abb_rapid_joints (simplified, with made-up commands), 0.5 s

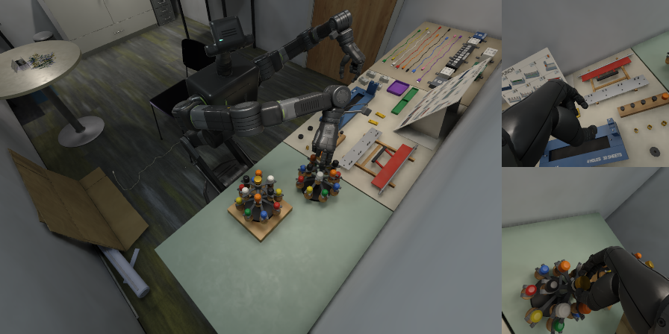R joints 120 -6 -101 60 -95 111 -59, 563 7 212, 0 0 -100, 44 -90 0, 20, tips 15 30 124, 24 64 125, 7 66 125, -10 41 58, -21 40 53. L joints 125 89 -79 116 93 -89 40, 400 399 279, 3 -20 -98, -99 -15 0, 21, tips 15 -22 124, 15 -72 126, 6 -43 74, -10 -40 66, -21 -39 59. Torso joints 203. Base. Camera 788 -553 913, -46 40 -80, 71 70 -6
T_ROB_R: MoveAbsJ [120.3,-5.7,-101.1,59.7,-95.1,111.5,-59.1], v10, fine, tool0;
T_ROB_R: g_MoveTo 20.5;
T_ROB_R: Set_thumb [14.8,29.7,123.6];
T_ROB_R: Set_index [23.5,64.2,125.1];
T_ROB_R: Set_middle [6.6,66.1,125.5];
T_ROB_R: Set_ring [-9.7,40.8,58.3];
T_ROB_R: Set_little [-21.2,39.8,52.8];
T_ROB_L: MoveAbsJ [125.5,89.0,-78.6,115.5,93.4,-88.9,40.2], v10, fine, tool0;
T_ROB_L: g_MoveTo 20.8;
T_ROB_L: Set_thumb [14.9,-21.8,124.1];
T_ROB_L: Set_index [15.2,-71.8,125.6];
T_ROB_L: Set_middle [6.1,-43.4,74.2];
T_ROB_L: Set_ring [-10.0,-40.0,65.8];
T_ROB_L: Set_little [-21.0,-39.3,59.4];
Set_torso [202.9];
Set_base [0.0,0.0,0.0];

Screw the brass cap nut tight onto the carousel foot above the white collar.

T_ROB_R: MoveAbsJ [120.4,-10.5,-104.8,50.1,-89.5,115.2,-52.7], v80, fine, tool0;
T_ROB_R: g_MoveTo 5.7;
T_ROB_R: Set_thumb [16.3,37.0,122.1];
T_ROB_R: Set_index [22.6,59.8,124.0];
T_ROB_R: Set_middle [6.2,61.4,122.8];
T_ROB_R: Set_ring [-10.6,42.5,55.9];
T_ROB_R: Set_little [-21.2,40.8,51.8];
T_ROB_L: MoveAbsJ [125.5,89.1,-78.6,115.6,93.5,-88.9,40.2], v10, fine, tool0;
T_ROB_L: g_MoveTo 20.4;
T_ROB_L: Set_thumb [15.0,-22.1,124.1];
T_ROB_L: Set_index [15.1,-71.5,125.6];
T_ROB_L: Set_middle [6.6,-43.9,74.3];
T_ROB_L: Set_ring [-10.0,-40.0,65.7];
T_ROB_L: Set_little [-21.5,-39.3,58.8];
Set_base [-0.1,-0.1,0.0];
